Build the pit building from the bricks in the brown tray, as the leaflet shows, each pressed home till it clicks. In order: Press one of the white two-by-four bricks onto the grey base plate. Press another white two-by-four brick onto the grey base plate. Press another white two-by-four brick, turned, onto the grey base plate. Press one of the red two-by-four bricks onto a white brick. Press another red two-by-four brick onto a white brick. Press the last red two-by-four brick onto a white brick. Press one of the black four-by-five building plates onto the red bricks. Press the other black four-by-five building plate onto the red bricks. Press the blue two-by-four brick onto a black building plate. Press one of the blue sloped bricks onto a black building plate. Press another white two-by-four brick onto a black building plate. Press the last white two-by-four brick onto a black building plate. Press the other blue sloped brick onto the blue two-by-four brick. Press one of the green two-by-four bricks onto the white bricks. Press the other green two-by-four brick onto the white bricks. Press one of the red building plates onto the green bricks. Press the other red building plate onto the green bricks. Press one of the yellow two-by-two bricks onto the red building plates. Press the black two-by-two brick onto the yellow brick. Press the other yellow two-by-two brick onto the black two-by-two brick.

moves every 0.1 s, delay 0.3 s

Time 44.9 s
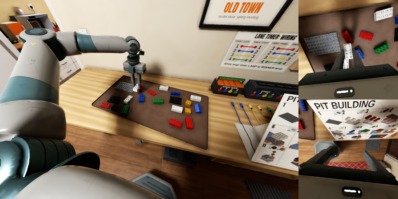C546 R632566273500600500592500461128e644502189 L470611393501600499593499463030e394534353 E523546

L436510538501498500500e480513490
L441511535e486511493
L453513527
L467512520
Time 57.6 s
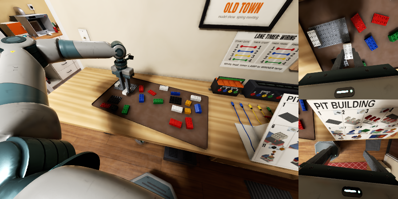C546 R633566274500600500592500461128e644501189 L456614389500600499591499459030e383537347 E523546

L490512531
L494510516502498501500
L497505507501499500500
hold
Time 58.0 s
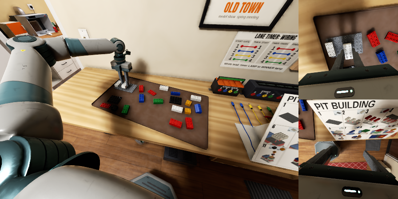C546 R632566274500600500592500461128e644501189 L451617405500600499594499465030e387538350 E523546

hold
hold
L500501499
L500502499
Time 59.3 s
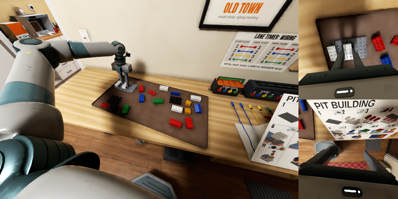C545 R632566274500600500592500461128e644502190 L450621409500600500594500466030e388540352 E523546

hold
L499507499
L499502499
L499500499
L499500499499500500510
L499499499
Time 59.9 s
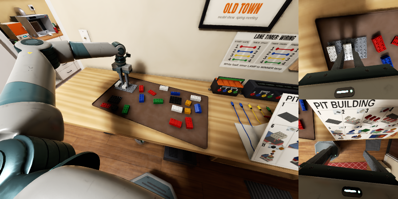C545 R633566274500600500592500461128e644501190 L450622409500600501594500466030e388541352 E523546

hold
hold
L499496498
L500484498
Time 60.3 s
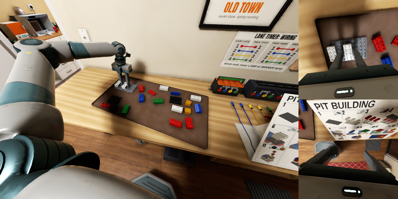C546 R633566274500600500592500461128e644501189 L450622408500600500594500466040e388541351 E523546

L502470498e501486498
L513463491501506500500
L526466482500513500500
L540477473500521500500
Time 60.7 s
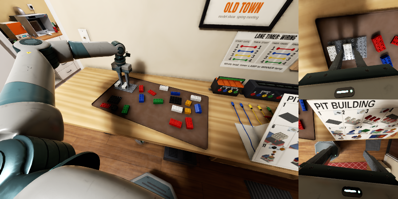C546 R632566273500600500592500461128e644501189 L450620408500600500594500466040e388540351 E523546

L548488468500525500500e522490510
L552495466500527500500e526492512
L553498465500527500500e529493513
L553500464500527500500e532495514
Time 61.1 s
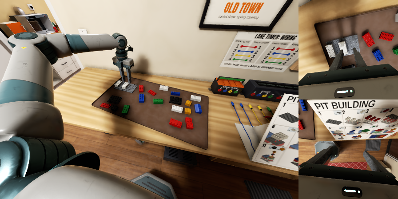C546 R632566274500600500592500461128e644501189 L457610404500600500590500455040e390535351 E523546

L553501464499527500500e535497515
L554502464499527500500e538497515
L554502465499527499500e539497514
L554503465500527499500e542496513
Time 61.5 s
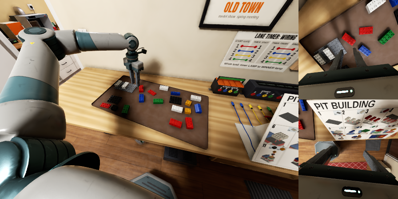C546 R632566274500600500592500461128e644501189 L475608393499600501572501430040e399532355 E523546

L553504465500527499500
L553504464500527500500
L553504464500527500500
L553505465499528499500
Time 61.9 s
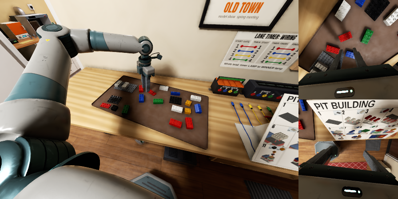C546 R632566273500600500592500461128e644501189 L495610380500600500543501410040e415530361 E523546

L553506465499528499500e552502507
L553507465500527499500
L552507465500527499500
L549509466500525500500
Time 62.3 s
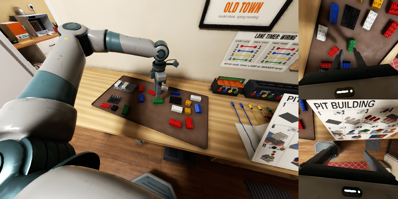C546 R632566273500600500592500461128e644501189 L511611370499600500516500401040e427531363 E523546

L545509470500523500500
L536510476500519499500e540507499
L525510483500514499500
L513507490
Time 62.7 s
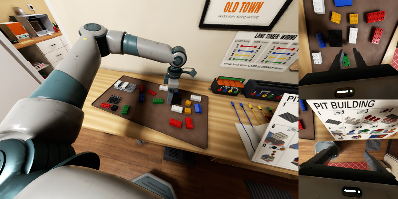C546 R632566273500600500592500461128e643501189 L528614358499600500485500401040e445532365 E523546

L505504495
hold
hold
hold
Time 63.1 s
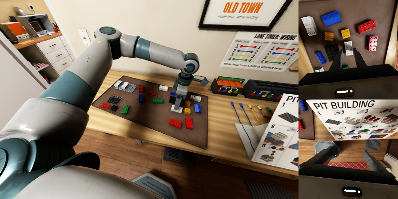C546 R632566273500600500592500461128e643501189 L538618352499600500467500405040e456534365 E523546

hold
hold
hold
L498498500
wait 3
L499501498500501500503
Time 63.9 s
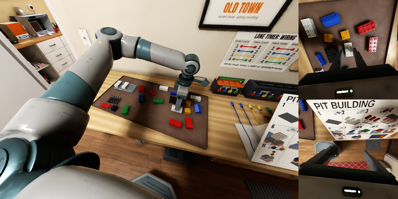C546 R632566273500600500592500461128e644501189 L539618352500600500467500406040e456534365 E523546

L500503497
L500508497
L499512498
L499513499
L499511500
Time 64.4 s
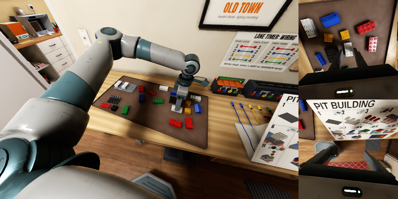C546 R632566273500600500592500461128e644501189 L539618351500600500466500406043e457535365 E523546

L499507500
hold
hold
L499499499500500500460
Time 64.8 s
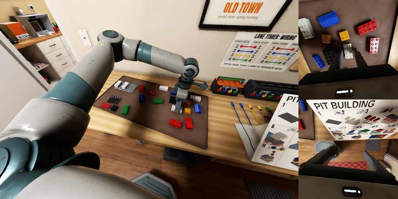C546 R632566273500600500592500461128e644501189 L539622351500600500466500406043e457537365 E523546

L499499499500500500460
L499499500500500500469
hold
hold
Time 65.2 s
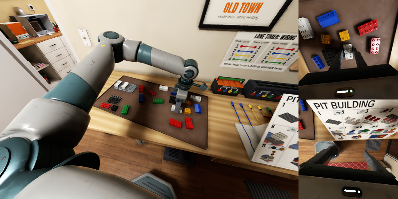C546 R632566273500600500592500461128e644501189 L539623351500600500466500406031e457538365 E523546

hold
L494488502500497499500
L488477506500494499500
L476472515500486500500e475481499
L464475523500480500500
L455481529500474500500
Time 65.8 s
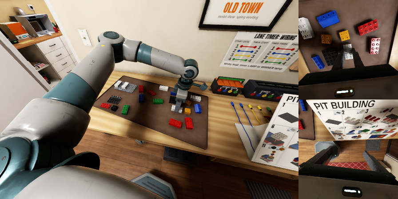C546 R632566273500600500592500461128e643501189 L538622352500600500468500405030e455536365 E523546

L452485532500472500500
L451489533500471500500
L451492533500471501500
L450494533500471501500e456498495
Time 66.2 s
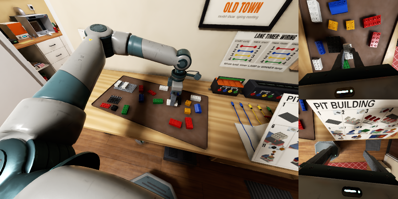C546 R632566274500600500592500461128e643501189 L527614359500600500490500400030e441531365 E523546

L450495533500470501500e456497493
L450496533500470500500e458499492
L450497533500470500500e461502492
L450499533500471500500e462503491
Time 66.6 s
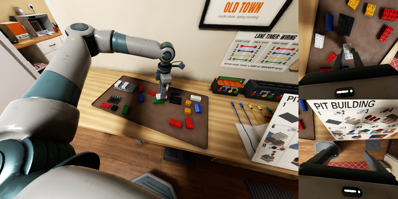C546 R632566273500600500592500461128e644502189 L511611370500600500524500403030e425531363 E523546

L450499533500471500500
L450501533500471500500
L450502533501471501500
L450504533501471501500
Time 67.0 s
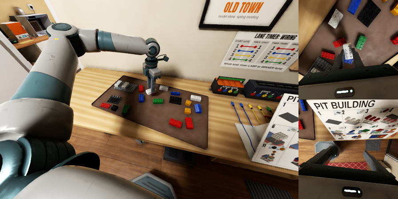C546 R632566273500600500592500461128e644502189 L495610382500600499555499417030e412531360 E523546

L451506533500471501500e475506491
L454510531500472500500e478507492
L459513528500475500500e483508494
L469516520501482500500
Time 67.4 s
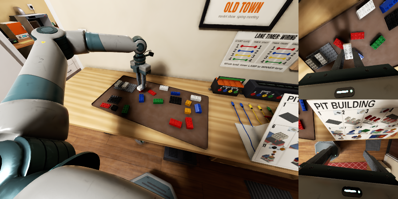C546 R632566273500600500592500461128e644501189 L481611391500600500577500436030e404533357 E523546

L479518513501488501500
L489513506
hold
hold
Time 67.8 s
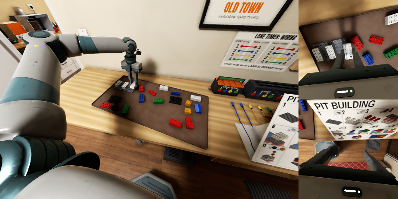C546 R632566273500600500592500461128e644501189 L467615401500600499592499461030e397536355 E523546

hold
hold
hold
L500499499
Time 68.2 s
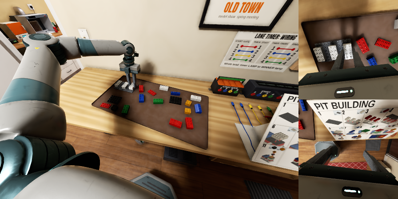C546 R632566273500600500592500461128e644501189 L465619403499600500594501466030e396537355 E523546

L501499499
hold
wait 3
L500501499
L500503499
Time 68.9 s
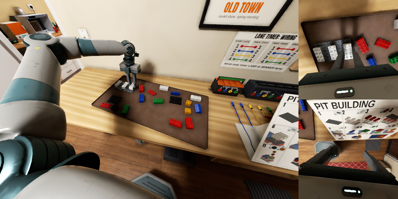C546 R632566273500600500592500461128e644501189 L465619403499600500594501466030e396537355 E523546

L500504499
L499505499
L499506499
L499507499
L499511499
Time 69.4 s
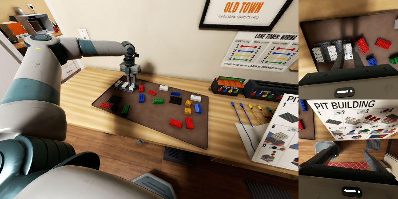C546 R632566273500600500592500461128e644501189 L465620403499600500594501466030e396538355 E523546

L499515499
L499516499
hold
L499513499499500499500
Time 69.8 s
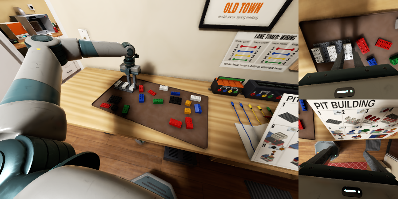C545 R632566274500600500592500461128e644502190 L465621403500600500594501466030e396539356 E523546

hold
hold
L499507499
L499502499
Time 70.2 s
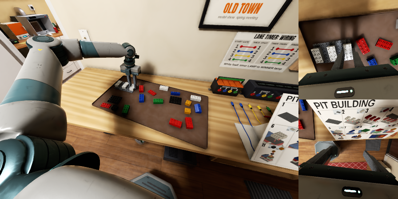C545 R633566274500600500592500461128e644501190 L465622404500600500594500466030e396539356 E523546

L499500499
L499499499500500500510
hold
hold
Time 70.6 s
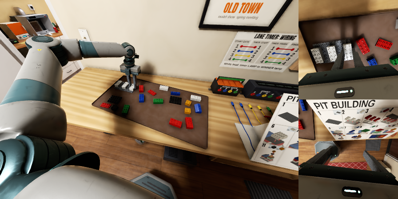C545 R633566274500600500592500461128e644501190 L465621403500600500594500466030e396539355 E523546

hold
L499496499
L499484499e501491499
L501469497e502483498
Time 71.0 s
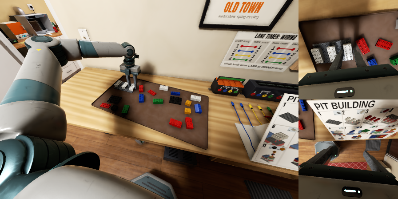C546 R632566273500600500592500461128e644501189 L465621403500600500594500466040e396539355 E523546

L510460487
L522460474500500500534
L535472460500501500500
L544485449
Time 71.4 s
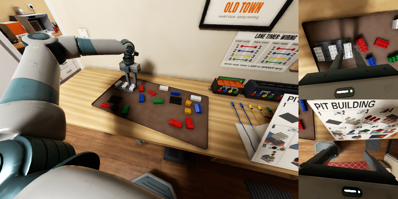C546 R632566273500600500592500461128e644501189 L465616402500600500594500466040e396537354 E523546

L549496442500502500500e524489508
L551500440500502500500e531489510
L551503439499502500500e536488511
L551504439499502500500
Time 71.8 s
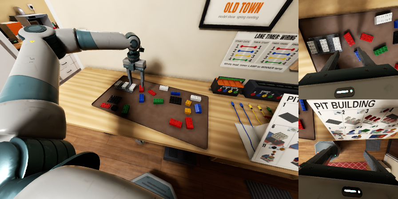C546 R632566274500600500592500461128e644501189 L479607387500600501594500465074e400530355 E523546

L551505439
L551506439499502499500
L551507439499502499500e556492510
L551508439499502499500
